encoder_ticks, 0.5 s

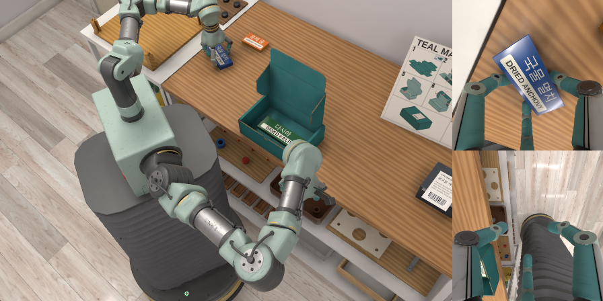R joints 131 74 -115 122 -114 120 12, 356 -379 157, 1 0 -100, -100 9 -1, 76, tips 0 -46 146, 40 23 146, -40 23 147. L joints 98 73 -104 110 -121 100 6, 419 416 18, 0 0 -100, 100 0 0, 65, tips 0 48 147, 32 -20 146, -31 -20 146. Torso joints 311. Base. Camera 38 -902 1346, 14 55 -83, 91 -41 -12
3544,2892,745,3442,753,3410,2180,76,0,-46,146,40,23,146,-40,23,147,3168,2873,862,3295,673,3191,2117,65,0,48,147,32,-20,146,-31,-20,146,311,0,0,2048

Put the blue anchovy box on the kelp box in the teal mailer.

3544,2893,745,3442,753,3409,2180,76,0,-46,146,40,23,146,-40,24,147,3308,2884,854,3330,682,3334,2067,50,0,33,144,23,-14,144,-21,-12,143,312,0,0,2048
